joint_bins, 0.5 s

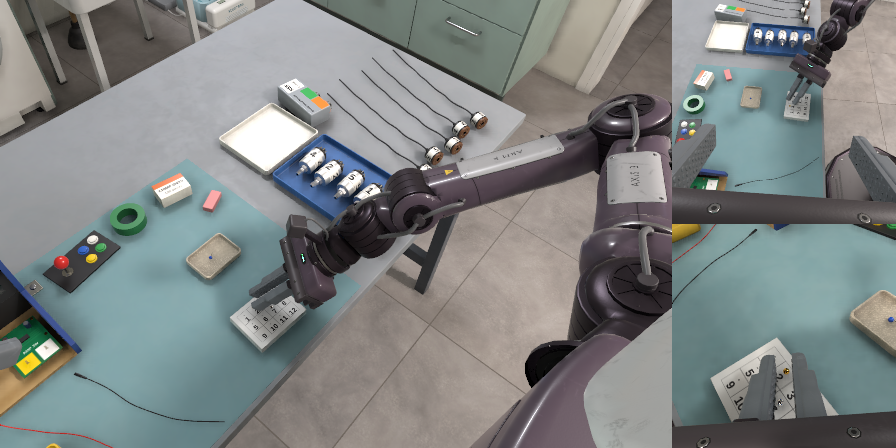R joints 72 79 -99 121 -17 -1 -111, 480 -161 867, 48 62 -61, 79 -62 -1, 13. L joints 124 51 -96 88 -66 56 -120, 514 118 1212, -1 -77 -64, -100 4 -3, 110. Torso joints 678. Camera 189 108 1574, 32 -52 -79, -81 -59 6

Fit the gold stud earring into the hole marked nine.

131 119 118 122 135 126 128 29 128 128 128 128 128 128 128 255 128
